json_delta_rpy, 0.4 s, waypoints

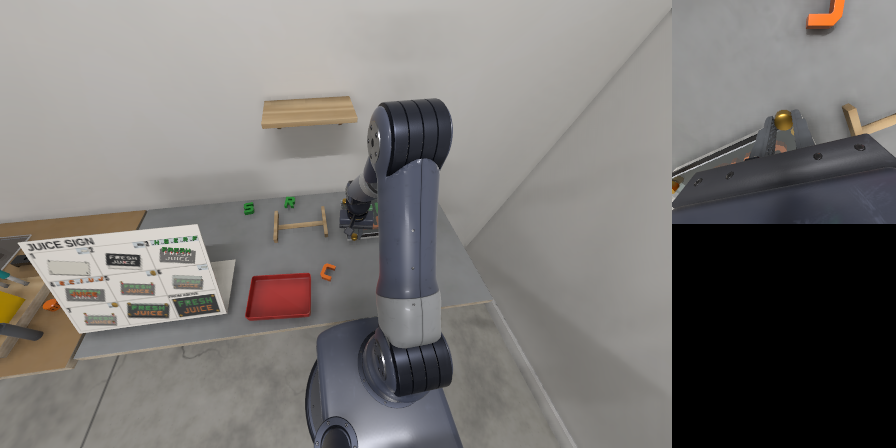R 475 10 70, 0 0 -100, 19 98 0, 24. Base. Head -8 52. Camera 15 143 749, 61 -9 -79, -14 -99 0

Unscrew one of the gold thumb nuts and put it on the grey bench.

{"arm": {"position": {"x": -29.2, "y": -0.9, "z": -39.6}, "rotation": {"roll": -0.1, "pitch": 0.0, "yaw": -17.8}, "grip": 0.13}, "head": {"pan": 0.1, "tilt": 0.0}}
